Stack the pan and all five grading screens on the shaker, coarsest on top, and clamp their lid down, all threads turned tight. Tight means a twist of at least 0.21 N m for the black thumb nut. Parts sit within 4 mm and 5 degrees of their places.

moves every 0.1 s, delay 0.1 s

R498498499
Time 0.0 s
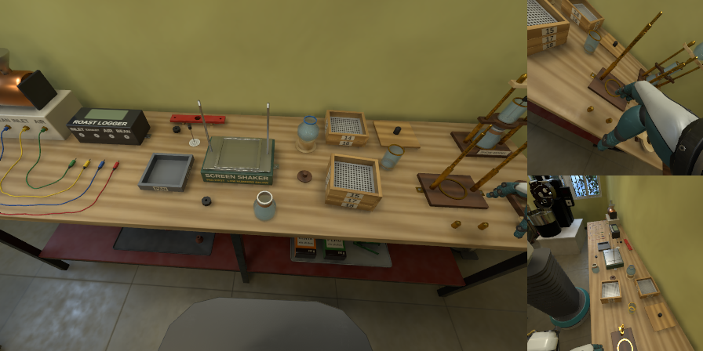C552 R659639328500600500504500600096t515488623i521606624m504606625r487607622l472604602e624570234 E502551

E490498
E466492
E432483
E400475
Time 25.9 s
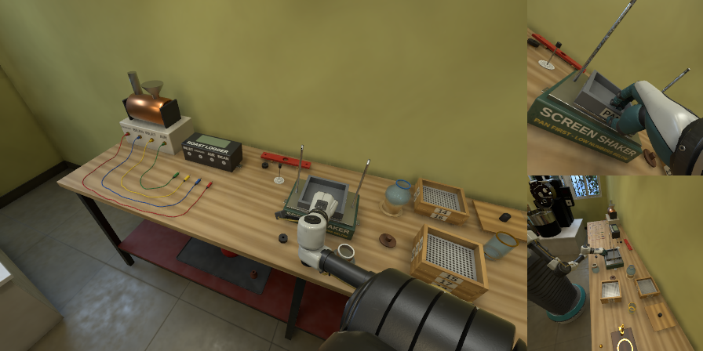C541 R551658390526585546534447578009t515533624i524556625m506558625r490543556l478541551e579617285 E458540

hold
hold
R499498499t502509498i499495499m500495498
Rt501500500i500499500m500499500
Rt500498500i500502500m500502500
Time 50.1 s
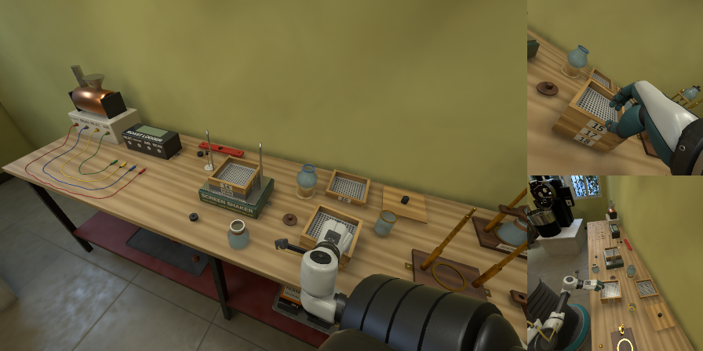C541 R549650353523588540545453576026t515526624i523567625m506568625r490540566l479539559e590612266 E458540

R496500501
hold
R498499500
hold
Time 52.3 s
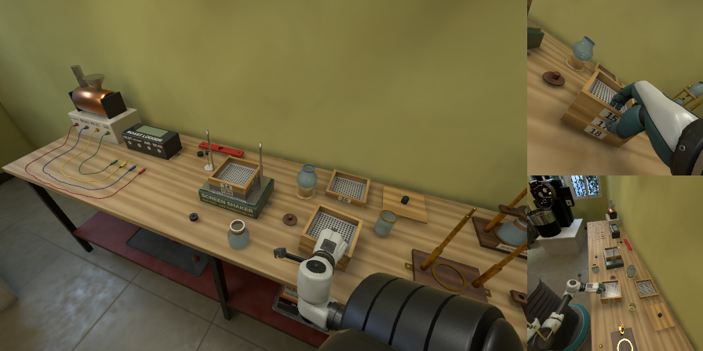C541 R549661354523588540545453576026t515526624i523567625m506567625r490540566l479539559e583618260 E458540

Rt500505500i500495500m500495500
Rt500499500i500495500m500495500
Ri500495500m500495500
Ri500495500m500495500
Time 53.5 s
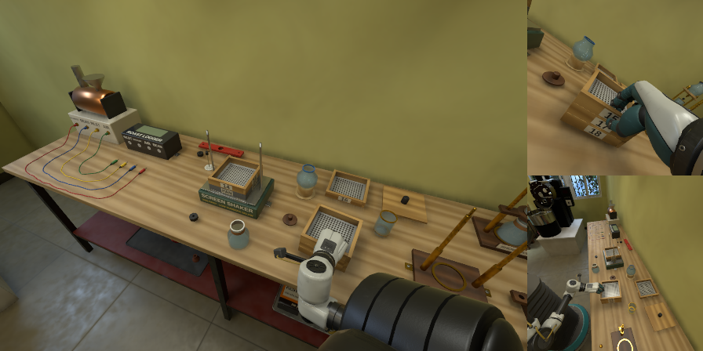C541 R549661354523589540545453576010t515530624i523555625m506555625r490540565l479539558e583618260 E458540

R499495500i498492497r500500497l501501497
R498490500
R498485500r500500497l500500498
R498481500r500501497l500500498
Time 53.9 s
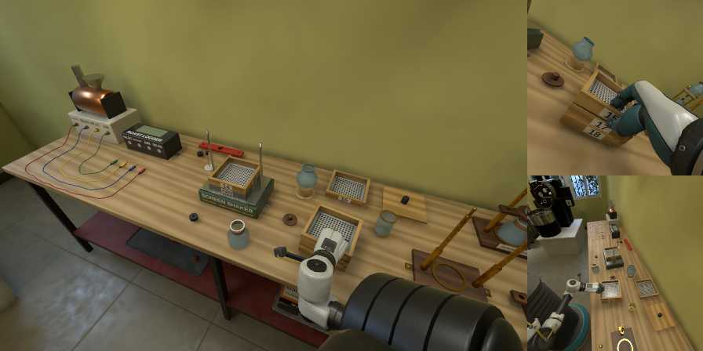C541 R549660354523589540545454576009t515531624i524555625m507555625r490540561l479540555e584618261 E458540

R499480500501500499500
R498483500
R498489500r500501498l500501499
hold
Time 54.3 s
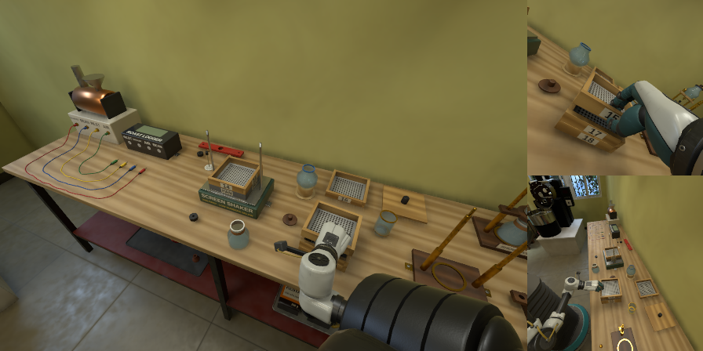C541 R549653354523588540545453576009t515531624i524555625m507555626r490541558l479540553e587614264 E458540

hold
R498497500t502515496m499491495r499501499l500501499
R495491504
R491484509501500499500
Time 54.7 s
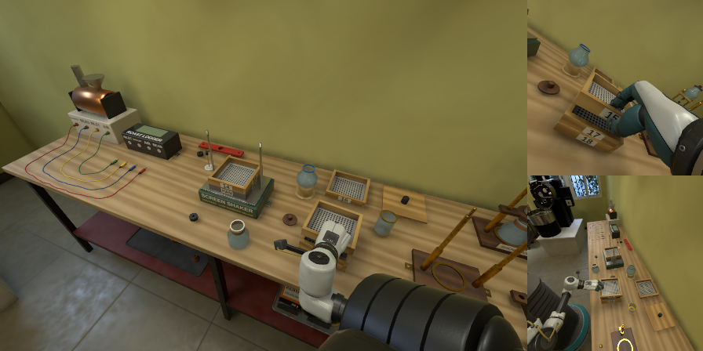C541 R549652354524588540545453576009t515531624i524555625m507555626r490542556l478541551e588614265 E458540

R486475516
R482468520
R478462525
R476458527
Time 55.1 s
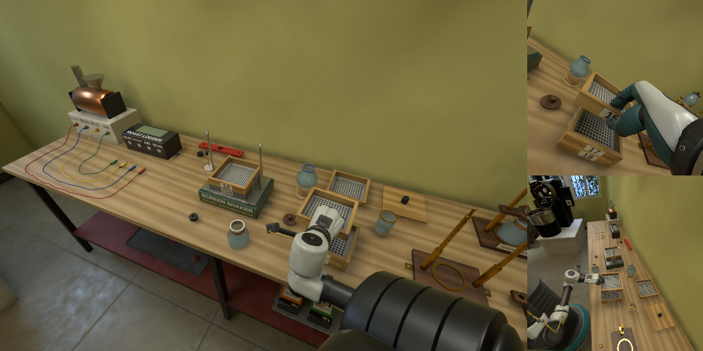C541 R543642361524588540545453576009t515531624i524555625m507555626r490542556l478542551e585616272 E458540

R474455529501499499500
R474456528
R473457528
R472458528501499499500
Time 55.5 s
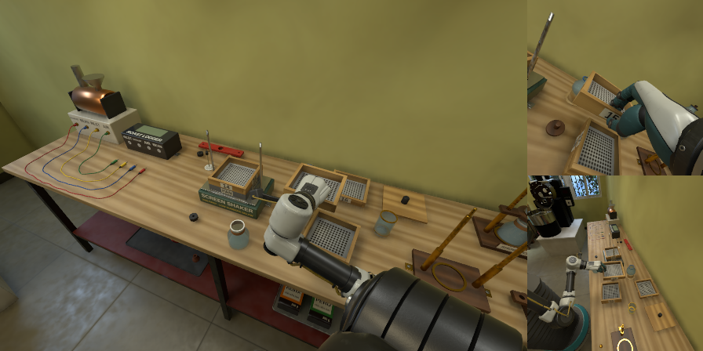C541 R535626372524588541544453576009t515531624i524555625m507555626r490542556l478542551e572621287 E458540

R470458528
R469459528502499499500
R467460528502499499500
R465462527
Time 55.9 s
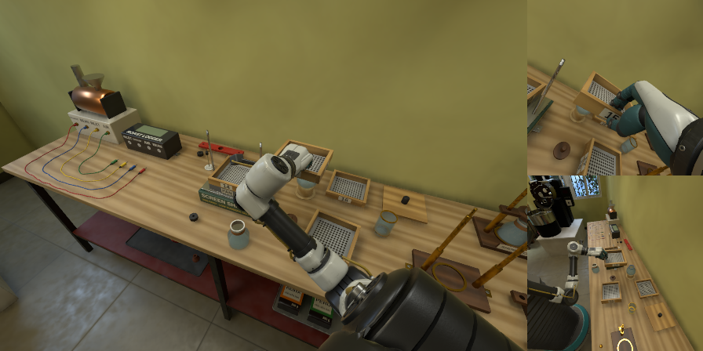C541 R521608385525588541543452577009t515531624i524555625m507555625r490542556l478542551e547626301 E458540

R462464526501499499500t503515496r500501500
R459468525502498499500
R456472524502498499500
R454477523
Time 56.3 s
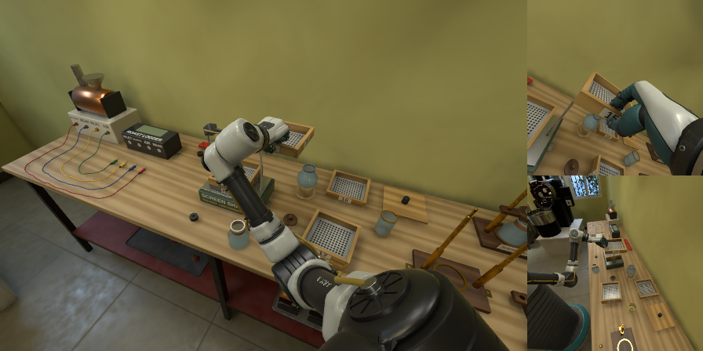C541 R505595397525587542541452577009t515531624i524555625m507555625r490543556l478542551e520621311 E458540

R452483521502499499500
R450490520502498499500
R450500517501498499500
R452510515501498499500
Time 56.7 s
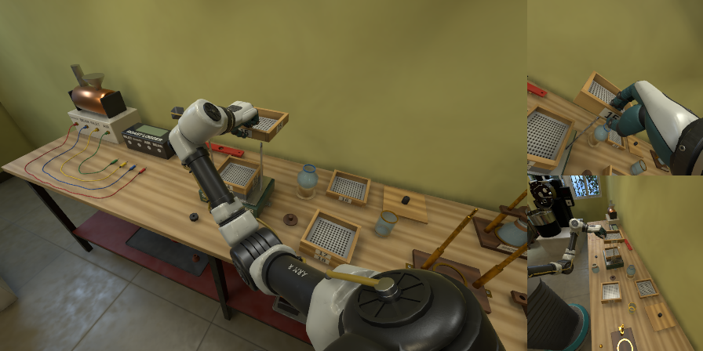C541 R485590407526587542538451578009t515531624i524555625m507555626r490543556l478542551e499611314 E458540

R458522511502498499500
R468532508502498499500
R479543505501498499500
R487550502501498499500
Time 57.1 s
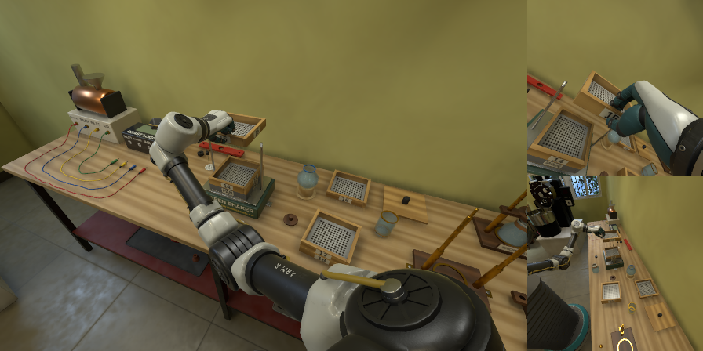C541 R469601412526586544536449579009t515531624i524555625m507555626r490543556l478542551e489606312 E458540

R494553499
R499552498
R502547498501499500500
R503540497
